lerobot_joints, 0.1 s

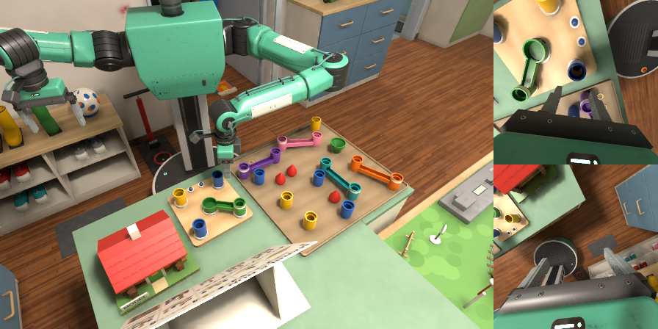R joints 141 67 -119 118 -65 98 -132, 450 -353 1070, 0 0 -100, 0 -100 0, 110. L joints 92 32 -96 111 89 -85 -24, 515 88 858, 0 0 -100, -98 22 0, 54. Torso joints 534. Base. Camera 1192 1 1561, -68 15 -71, 23 97 -1
{"right_j1.pos": 140.8, "right_j2.pos": 66.6, "right_j3.pos": -119.2, "right_j4.pos": 117.8, "right_j5.pos": -65.1, "right_j6.pos": 97.6, "right_j7.pos": -132.2, "right_grip.pos": 100, "left_j1.pos": 91.6, "left_j2.pos": 32.2, "left_j3.pos": -95.9, "left_j4.pos": 110.8, "left_j5.pos": 89.3, "left_j6.pos": -84.8, "left_j7.pos": -24.2, "left_grip.pos": 49, "t1.pos": 534.0, "forward.pos": 0.0, "left.pos": 0.0, "turn_left.pos": 0.0}

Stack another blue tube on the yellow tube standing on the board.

{"right_j1.pos": 140.9, "right_j2.pos": 66.6, "right_j3.pos": -119.2, "right_j4.pos": 117.7, "right_j5.pos": -65.0, "right_j6.pos": 97.7, "right_j7.pos": -132.2, "right_grip.pos": 100, "left_j1.pos": 91.6, "left_j2.pos": 38.9, "left_j3.pos": -95.7, "left_j4.pos": 112.6, "left_j5.pos": 89.1, "left_j6.pos": -85.3, "left_j7.pos": -44.6, "left_grip.pos": 49, "t1.pos": 533.3, "forward.pos": 0.0, "left.pos": 0.0, "turn_left.pos": 0.0}
